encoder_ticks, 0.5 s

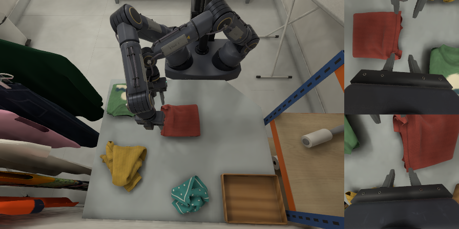R joints 15 35 22 75 -26 74 -163, 546 -244 77, 0 14 -99, 10 99 14, 38. L joints -63 64 -2 60 -34 72 72, 420 -244 77, 41 13 -90, 1 -99 -14, 37. Torso joints 385. Base. Camera 830 -150 817, -42 -3 -91, -3 100 -2
2216,2451,2296,2903,1757,2885,189,38,1335,2775,2022,2736,1658,2866,2865,37,385,0,0,2048

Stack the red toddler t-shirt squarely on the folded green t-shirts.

2160,2455,2295,2908,1737,2892,241,34,1351,2699,2016,2845,1653,2814,2872,34,385,0,0,2048
